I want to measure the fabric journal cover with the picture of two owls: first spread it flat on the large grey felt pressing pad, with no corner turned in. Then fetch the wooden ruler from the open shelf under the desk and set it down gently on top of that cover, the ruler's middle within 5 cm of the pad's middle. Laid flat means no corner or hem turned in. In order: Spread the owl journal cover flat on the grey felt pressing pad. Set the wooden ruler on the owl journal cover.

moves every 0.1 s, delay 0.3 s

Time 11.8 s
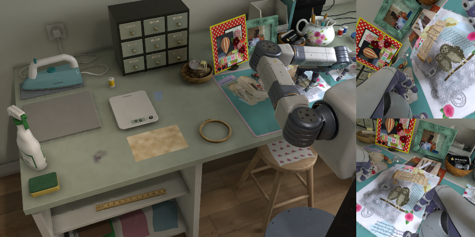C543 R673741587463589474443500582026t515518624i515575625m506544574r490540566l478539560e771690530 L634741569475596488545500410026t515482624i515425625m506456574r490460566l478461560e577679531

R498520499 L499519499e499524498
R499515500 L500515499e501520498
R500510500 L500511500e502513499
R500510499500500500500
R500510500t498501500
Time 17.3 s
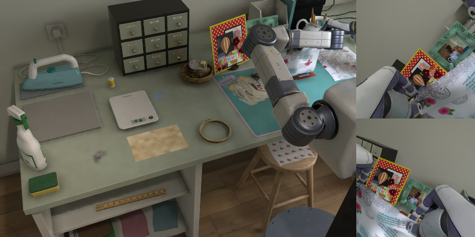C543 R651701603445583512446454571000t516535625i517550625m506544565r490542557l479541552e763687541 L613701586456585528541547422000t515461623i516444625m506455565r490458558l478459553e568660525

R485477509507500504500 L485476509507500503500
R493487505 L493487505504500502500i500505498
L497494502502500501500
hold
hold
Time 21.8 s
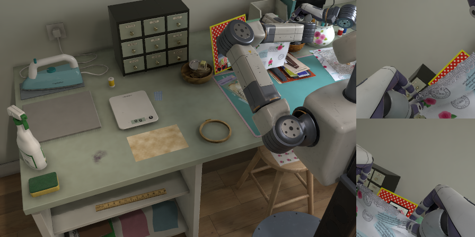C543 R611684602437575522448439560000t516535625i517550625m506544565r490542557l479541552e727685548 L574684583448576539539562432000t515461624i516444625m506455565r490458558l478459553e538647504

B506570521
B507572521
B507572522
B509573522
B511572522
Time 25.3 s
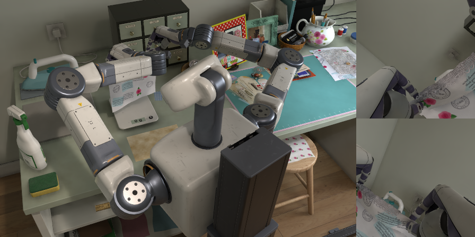C543 R471683553434575507436439547000t516535625i517550625m506544565r490542557l479541552e597685528 L439683527441576526554562443000t514461624i516444625m506455565r490458558l478459553e422647442

R487501503500501500500 L486501505500501500500
R473503507500503501500 L471503510500503501500
R458505511500504501500 L455505516500504501500
R452506513500505501500 L448506518500505501500t501495498i501506498e476509483
R449506513500506501500 L444506519500505501500t501495499e476510482
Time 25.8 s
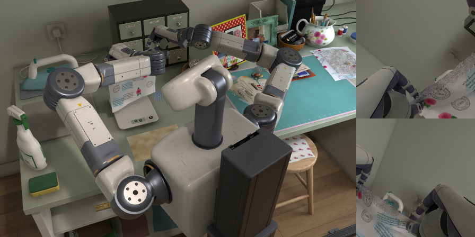C543 R468683554434575508437439547000t516535625i517550625m506544565r490542557l479541552e596685528 L437683528441576527553562442000t514461624i516444625m506455565r490458558l478459553e421648442

R450506513500506501500t500509497i502490496 L445505519500506501500t501493498i501507497m500500499r500499499l500500499e478512484
R449505513501506502500t500510497i502489496m500501499r500501499 L445505519501506501500t502492498i502509497e480513486
R449506513501506501500t500512496i502487495l500501499 L444506520501506501500t502491497i502510496m500500498e483513488
R449506513500506501500t500513496i502486495m500501498 L444506520501506501500t502490497i502512496r500500499l500500499e485514490
R449505513500506502500t500515495i503485494 L444505520501506501500t502488496i502513495e488515493
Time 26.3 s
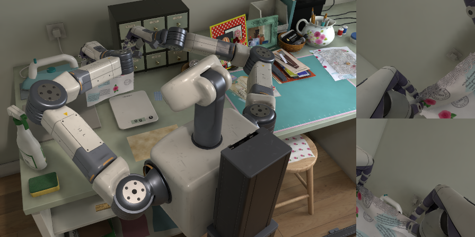C543 R444686561434574513442438553000t516535625i517550625m506544565r490542557l479541552e573688535 L411686537442575531547562438000t514461624i516444625m506455565r490458557l478459552e410653435

R449505514501506502500t500516495i503485494 L444505519501506502500e490516496
R448506514501506502500t500518494i503485493r500500499 L444505519501506502500e493516500
R448505514501506501500 L444506520501506501500e496517504
R449506513501506501500 L445505520501506501500e500516509
R450505513501506501500 L445505520501506501500
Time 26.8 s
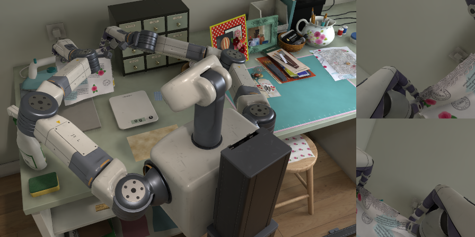C543 R417689568434572520449437558000t516534625i517548625m506545563r490543556l478542551e541690535 L381689548444574537539564433000t515460624i517444625m506455563r490457556l478459551e403661431

R450506513501506502500 L446506520501505501500
R454509512500506502500 L451510518501505501500
R460514510500505501500 L458514516501505501500
R477520504 L475520507500503501500
R493525496499502500500 L492525497499501500500
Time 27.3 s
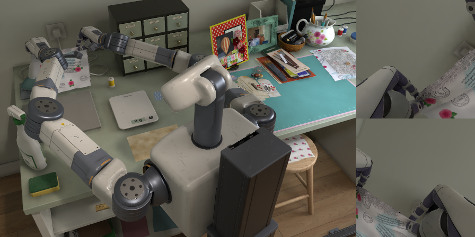C543 R394692574434571526455436562000t516535625i517549625m506545563r490543556l478542551e519689526 L357692557446573542533564431000t515460624i517444625m506455563r490457556l478459551e405668436

R506527489496501499500t500515495i503485494 L504526488497499499500t501490497i501512496r499499499
R509524482494500499500t500511497i502489496 L509524482495498498500t500494498i500508497e483495480
R510524478493500498500t500509497i502490496 L510522478493498497500t501493498
R510525476491499497500t499509497i501492497m500499501r500500501 L510524476492498496500t501491497i501511496
R511527476490499497500t499511497i501491497m500499502l500499501 L511527475490498496500t502490497i502512496
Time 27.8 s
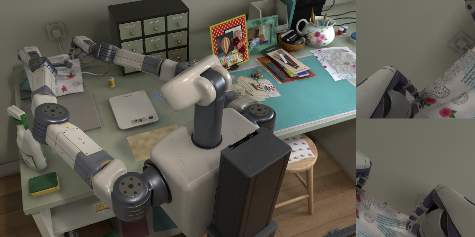C543 R387703573436572526457438566000t516535625i517549625m506545563r490543556l478542551e506692518 L349703556448575541531562428000t515460624i517444625m506455563r490457556l478459551e406677440

R511529475488499496500t499513496i501490496m500500501 L511529475489497495500t502488496i502513495
R511528476488499496500t499511497i501492497 L511527476488497495500i503514495
R510525477487498496500t500511497i502490496l501500500 L510525478487496495500e498492494
R509522479487498496500t500513496i502489495 L509522479487496495500
R509521481486498495500t500512497i502490496m500500499r500500499 L509520481487496495500t501487495
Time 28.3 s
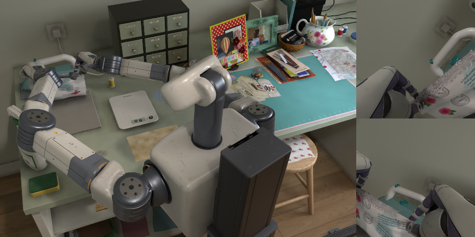C543 R392716560439578513454452575000t516534625i517549625m506545564r490543557l478541552e515700523 L354716544451583527538548421000t515460624i516444625m506455563r489457556l478458551e399674431

R508520482486498495500t499510498i501491497 L509521481487497495500t501489496i501512495
R508520481487499495500m500500501r499500500 L509521482487497495500t501488496i501513495
R508519482487499495500r500500501 L508519483487496495500t500491497i500509497
R508519483487499496500l500500501 L508518483487496495500t500495498i499506498
R507516485488498496500t500510497 L507517485488497496500m500500501r500500501
